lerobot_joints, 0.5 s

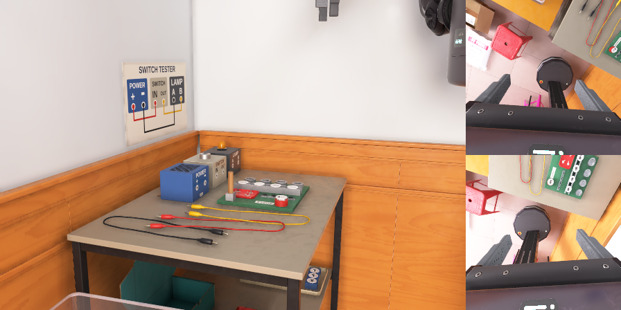R joints -16 147 49 109 -84 56 146, 401 -197 533, 0 1 -100, 0 -100 -1, 110. L joints 155 22 -140 91 -77 57 138, 489 202 521, 0 0 -100, 0 -100 0, 110. Torso joints 840. Base. Camera 659 956 413, -1 -98 -21, -100 1 0
{"right_j1.pos": -16.5, "right_j2.pos": 146.6, "right_j3.pos": 49.3, "right_j4.pos": 109.0, "right_j5.pos": -83.6, "right_j6.pos": 55.8, "right_j7.pos": 146.5, "right_grip.pos": 100, "left_j1.pos": 154.7, "left_j2.pos": 22.0, "left_j3.pos": -140.1, "left_j4.pos": 90.8, "left_j5.pos": -77.2, "left_j6.pos": 56.8, "left_j7.pos": 138.0, "left_grip.pos": 100, "t1.pos": 840.5, "forward.pos": 0.0, "left.pos": 0.0, "turn_left.pos": 0.0}

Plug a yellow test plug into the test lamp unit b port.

{"right_j1.pos": -15.8, "right_j2.pos": 146.2, "right_j3.pos": 49.7, "right_j4.pos": 109.8, "right_j5.pos": -83.9, "right_j6.pos": 55.9, "right_j7.pos": 146.8, "right_grip.pos": 100, "left_j1.pos": 155.5, "left_j2.pos": 22.5, "left_j3.pos": -139.7, "left_j4.pos": 91.8, "left_j5.pos": -77.4, "left_j6.pos": 56.7, "left_j7.pos": 138.3, "left_grip.pos": 100, "t1.pos": 840.5, "forward.pos": 96.0, "left.pos": -0.7, "turn_left.pos": 14.2}
